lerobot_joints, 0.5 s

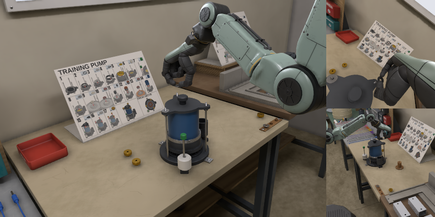R joints 7 9 109 15 -84 -16, 609 9 214, -2 6 -100, 97 23 -1, 6, tips 22 37 129, 24 72 130, 8 52 82, -13 50 72. Torso joints 820. Base. Camera -97 508 516, 78 -48 -40, -54 -84 -6
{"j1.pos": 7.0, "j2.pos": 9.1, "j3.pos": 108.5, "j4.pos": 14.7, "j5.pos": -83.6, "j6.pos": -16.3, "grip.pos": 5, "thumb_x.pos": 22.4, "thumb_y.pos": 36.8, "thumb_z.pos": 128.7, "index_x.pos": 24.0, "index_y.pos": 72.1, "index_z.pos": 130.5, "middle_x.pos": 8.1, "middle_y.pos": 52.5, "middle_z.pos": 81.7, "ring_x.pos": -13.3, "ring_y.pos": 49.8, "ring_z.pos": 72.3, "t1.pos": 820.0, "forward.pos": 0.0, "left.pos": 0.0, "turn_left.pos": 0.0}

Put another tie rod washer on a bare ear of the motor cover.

{"j1.pos": 6.6, "j2.pos": 8.5, "j3.pos": 106.4, "j4.pos": 15.0, "j5.pos": -81.0, "j6.pos": -16.5, "grip.pos": 0, "thumb_x.pos": 22.5, "thumb_y.pos": 39.3, "thumb_z.pos": 127.8, "index_x.pos": 24.4, "index_y.pos": 68.8, "index_z.pos": 129.0, "middle_x.pos": 8.0, "middle_y.pos": 52.4, "middle_z.pos": 81.9, "ring_x.pos": -13.2, "ring_y.pos": 49.9, "ring_z.pos": 72.2, "t1.pos": 820.0, "forward.pos": 0.0, "left.pos": 0.0, "turn_left.pos": 0.0}
